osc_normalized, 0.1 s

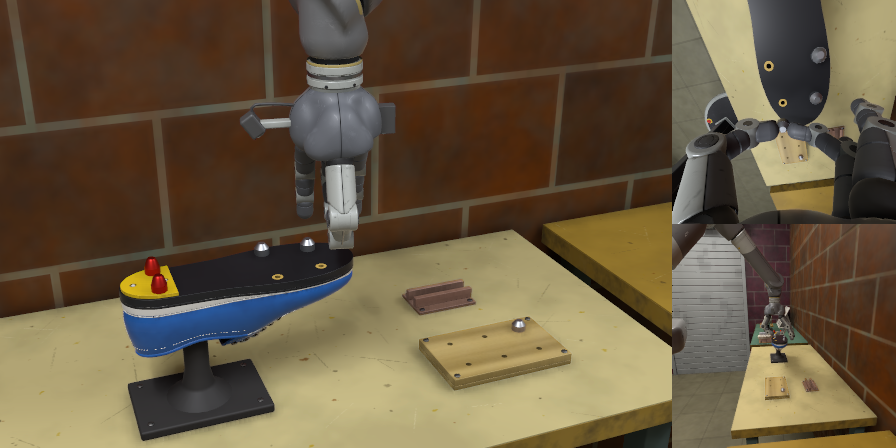R 583 172 205, 0 0 -100, 82 -57 0, 10, tips 0 -18 158, 30 96 176, 0 14 160, -30 94 176. Base. Camera -113 767 626, 70 -59 -41, -65 -76 -1

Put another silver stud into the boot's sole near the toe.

[0.017, 0.027, -0.016, -0.001, -0.010, 0.006, 1.00, 0.000, 0.000, 0.000, 0.000, 0.000, 0.000, 0.000, 0.000, 0.000, 0.000, 0.000, 0.000, 0.000, 0.000, 0.000]
